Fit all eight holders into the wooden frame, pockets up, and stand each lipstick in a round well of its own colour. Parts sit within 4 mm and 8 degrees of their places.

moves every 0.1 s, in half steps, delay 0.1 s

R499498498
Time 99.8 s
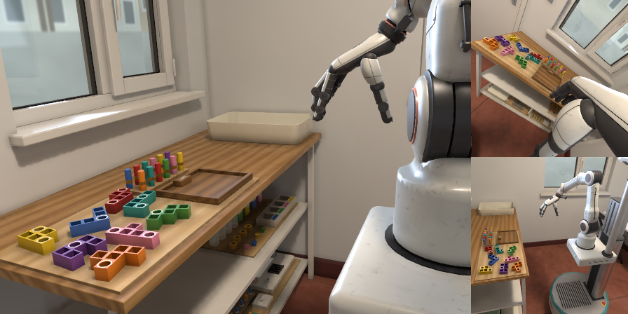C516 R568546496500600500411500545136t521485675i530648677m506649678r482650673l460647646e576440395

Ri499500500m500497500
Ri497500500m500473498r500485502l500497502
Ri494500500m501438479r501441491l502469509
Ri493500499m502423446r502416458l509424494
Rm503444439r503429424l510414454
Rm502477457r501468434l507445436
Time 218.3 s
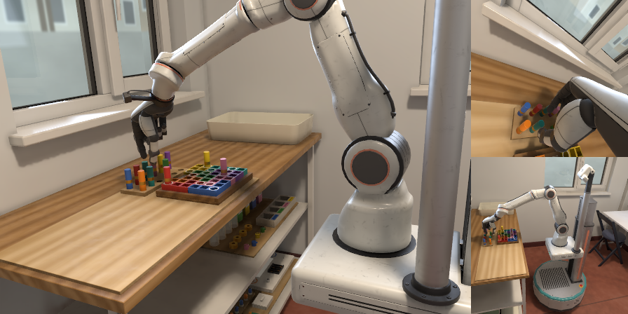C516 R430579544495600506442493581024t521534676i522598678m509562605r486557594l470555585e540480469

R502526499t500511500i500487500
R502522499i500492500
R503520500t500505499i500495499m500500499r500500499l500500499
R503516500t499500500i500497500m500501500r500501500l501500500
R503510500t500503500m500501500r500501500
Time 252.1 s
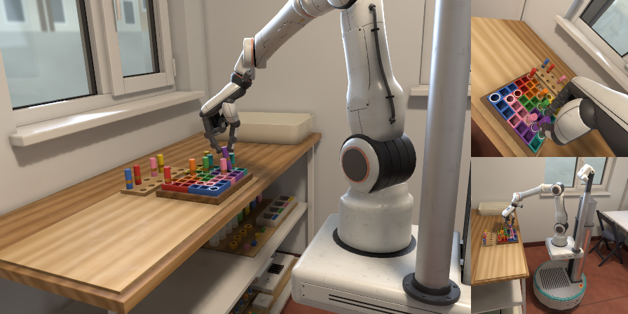C516 R487576552510599498402510518005t522546677i522583678m509563595r486559584l469557576e561475467

R500504500t501506499i501495499r500499502
R498510501498498501500t501509498i501493498m500501499r500500499l501500499
R496510501t501510497i501491497m500500496r500501496l501501497
R496506501501500502500t500507498i501492497m500500496
R504506499504500510500t500506499i501494498m500500496r500501496l500501497
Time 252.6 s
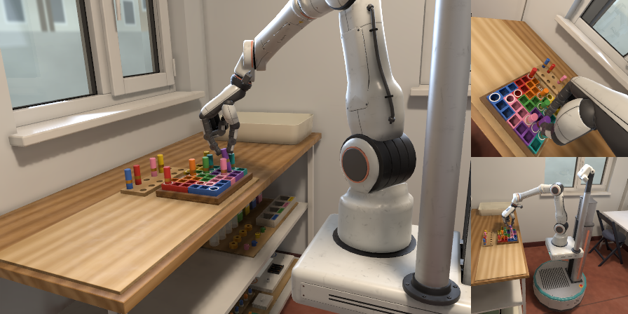C516 R486578552510600497402510517004t522547676i522582678m509562595r486559584l470557576e560475469

R514506495503500519500i501494498m500501497l500501498
R513502497t501510498i501492498m500501497r499501497l500501498
R507500499t501508498m500501497r499501498
R502500499500500500500t501507498i501494498l500501499
Rt501505499i501495499m499500500r500501500
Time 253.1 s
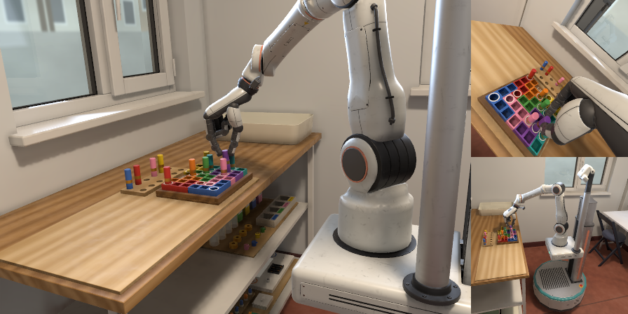C516 R487579552501600499402501517005t521547677i522582678m510564590r485560580l469559573e562475467

R502500499500500503500t501503499i501497499m500499503r500500502l501499502
R509510498501500510500t501502499i500498499m500499505r500499504l501498504
R516518497503500516500i500498499m500500503r500499502l501499502
R514518498503500513500t500501500i500499500m500500499r500500499l500501499
R504514499t499500500i500500501m500500497l500501498
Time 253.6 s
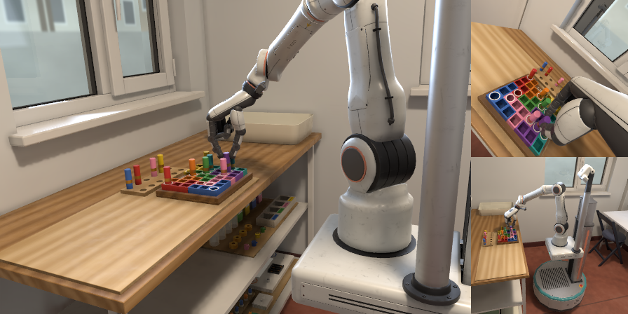C516 R489582552493600500402493517006t522546676i523583678m509563594r486559583l469558576e564475466

R500508500t500499500i500501500m500500497r500501498l500501498
Rt500498500i500502500m500501498r500501498
Rt500498500i500503499
Rt500496500i499506500m500500502r500499501l500499501
R502494499t500498500m500497505r500499503l501498505
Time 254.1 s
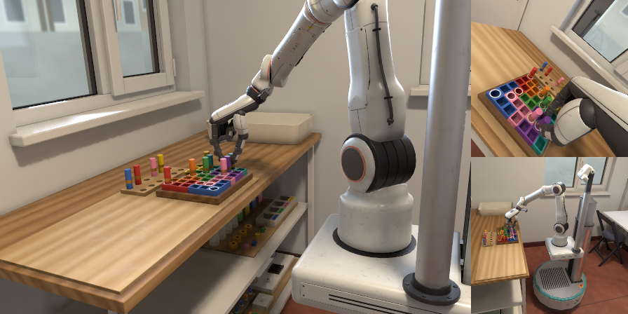C516 R489583552492600501402492517010t522544677i523585678m509564590r486561580l469559573e563475467

R502490499t500500499i499503500m500499505r500497509l500499505
R500478500t500501500m499499510l501499504
R496468501t500499500i500502500r500500505l500500502
R477464510t500493501i500507500m499500507r500500503l501500502
R453468520t500492500i500508500r500500503l500500502
